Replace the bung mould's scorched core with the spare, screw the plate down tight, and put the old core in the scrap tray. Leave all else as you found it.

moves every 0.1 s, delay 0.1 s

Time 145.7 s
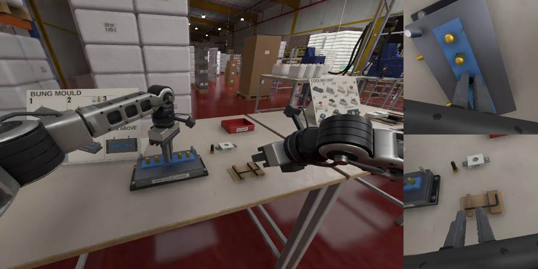C527 R540564340473567570593500536018e619546274 L470579357500600500450500414009e429532298 E495527

L499500501500557500500
L499500501501557500500
L499500501501557500500
L499500501501553500500
L499500501500533500500
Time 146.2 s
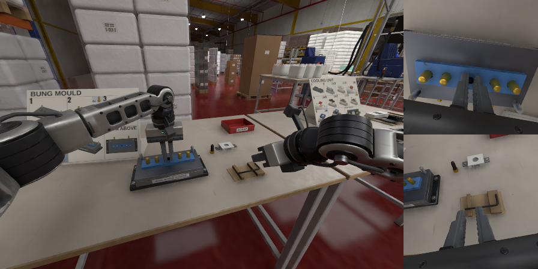C527 R540564340473567570593500536018e619546274 L470579357500600500400500501009e429532298 E495527

L500500501500512500500
hold
hold
L500499501500476501510
L500499501500453501508
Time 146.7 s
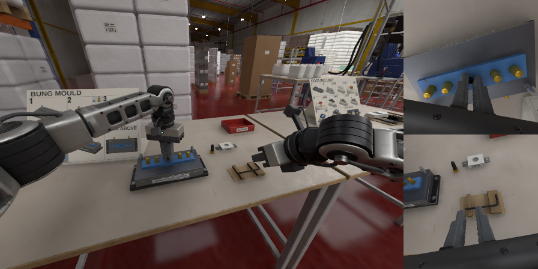C527 R540564340473567570593500536018e619546274 L470579357500600500402500517010e430532298 E495527

L500500500500443500500
L500500500501443500500
L500500500500443500500
L500500500500443500500
L500500500500442499500
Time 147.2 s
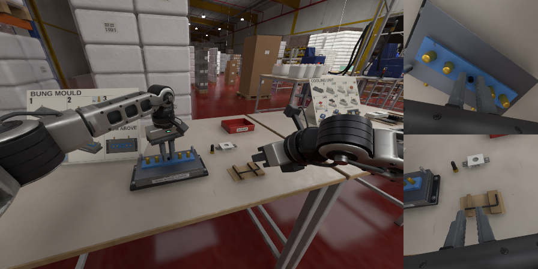C527 R540564340473567570593500536018e619546274 L469578357500600500435500424017e430532298 E495527

L500500500500442500500
L500500500500443500500
L501500500500443500500
L500500500500443500500
L500500500500443500500
